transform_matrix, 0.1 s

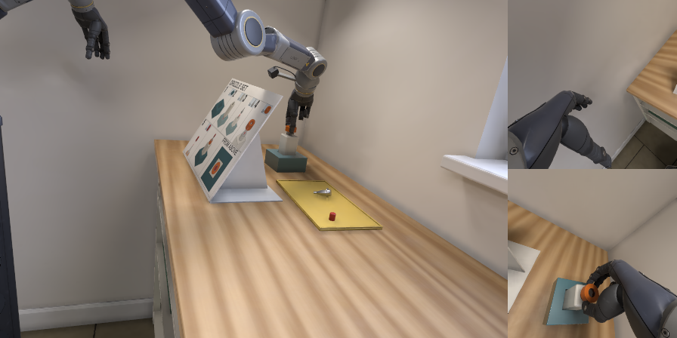R 675 -340 977, 0 0 -100, 91 42 0, 30, tips 15 24 124, 24 69 126, 6 69 125, -10 40 64, -21 39 58. L 387 199 1131, 0 0 -100, -91 -42 0, 96, tips 15 12 123, 21 -106 124, 4 -106 125, -13 -107 122, -28 -104 102. Base. Camera -421 -699 1184, 88 38 -30, 43 -90 12
right matrix: -0.419 0.908 -0.003 0.675 0.908 0.419 0.000 -0.340 0.001 -0.002 -1.000 0.977; gripper: 0.030; thumb: 0.015 0.024 0.124; index: 0.024 0.069 0.126; middle: 0.006 0.069 0.125; ring: -0.010 0.040 0.064; little: -0.021 0.039 0.058
left matrix: 0.420 -0.907 -0.001 0.387 -0.907 -0.420 -0.005 0.199 0.004 0.003 -1.000 1.131; gripper: 0.096; thumb: 0.015 0.012 0.123; index: 0.021 -0.106 0.124; middle: 0.004 -0.106 0.125; ring: -0.013 -0.107 0.122; little: -0.028 -0.104 0.102
base: 0.000 0.000 0.000

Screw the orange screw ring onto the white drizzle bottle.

right matrix: -0.140 0.990 -0.002 0.675 0.990 0.140 0.001 -0.338 0.001 -0.002 -1.000 0.976; gripper: 0.015; thumb: 0.016 0.033 0.123; index: 0.023 0.064 0.125; middle: 0.006 0.066 0.124; ring: -0.010 0.040 0.061; little: -0.020 0.039 0.056
left matrix: 0.420 -0.907 -0.001 0.386 -0.907 -0.420 -0.005 0.199 0.004 0.003 -1.000 1.131
